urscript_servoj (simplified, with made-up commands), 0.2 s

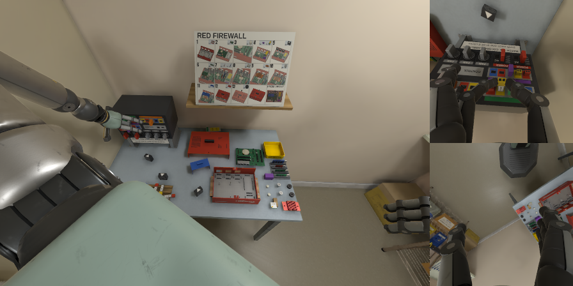R joints 152 53 -126 131 -81 37 70, 384 -270 1329, 0 0 -100, 0 100 0, 126, tips 0 -75 145, 23 74 147, 0 74 147, -23 74 147. L joints 0 123 -67 105 4 0 42, 337 731 1113, 45 26 -85, -52 85 -1, 10, tips 0 16 145, 23 -77 145, 0 -12 147, -23 -79 145. Torso joints 933. Base. Camera 117 45 1655, 53 36 -76, 56 -83 0
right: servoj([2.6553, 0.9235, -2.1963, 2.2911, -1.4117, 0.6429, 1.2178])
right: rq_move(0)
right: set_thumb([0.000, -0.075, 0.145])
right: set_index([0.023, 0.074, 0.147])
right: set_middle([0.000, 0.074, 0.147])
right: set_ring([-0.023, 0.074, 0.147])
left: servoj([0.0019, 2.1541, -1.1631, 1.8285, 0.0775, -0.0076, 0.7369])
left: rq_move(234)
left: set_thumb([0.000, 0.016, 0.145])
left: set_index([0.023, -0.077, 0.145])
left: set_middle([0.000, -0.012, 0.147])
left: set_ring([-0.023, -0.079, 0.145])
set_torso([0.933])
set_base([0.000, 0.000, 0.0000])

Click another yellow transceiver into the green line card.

left: servoj([-0.0012, 2.1494, -1.1501, 1.8171, 0.0673, -0.0015, 0.7395])
left: rq_move(255)
left: set_thumb([0.000, 0.008, 0.142])
left: set_middle([0.000, -0.001, 0.142])
left: set_ring([-0.023, -0.078, 0.145])
set_base([0.000, 0.000, -0.0004])
